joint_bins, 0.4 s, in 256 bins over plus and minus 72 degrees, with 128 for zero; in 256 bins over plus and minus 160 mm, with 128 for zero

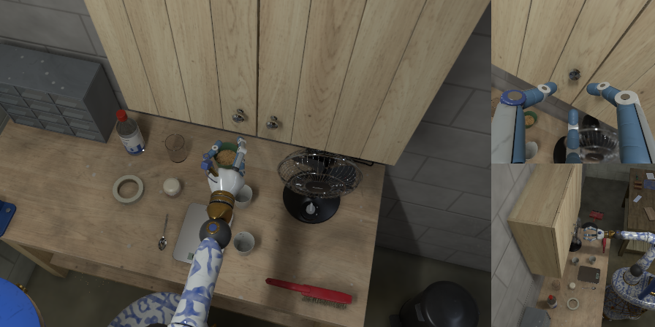R joints -54 -28 -47 117 63 5 8, 557 6 540, 95 30 -12, 29 -96 -2, 52, tips 0 -37 146, 28 16 146, -28 16 146. Torso joints 582. Camera 33 -299 1616, 41 21 -89, 44 -90 -1

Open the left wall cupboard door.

78 104 108 129 107 91 123 85 128 132 128 128 128 128 128 128 128 128
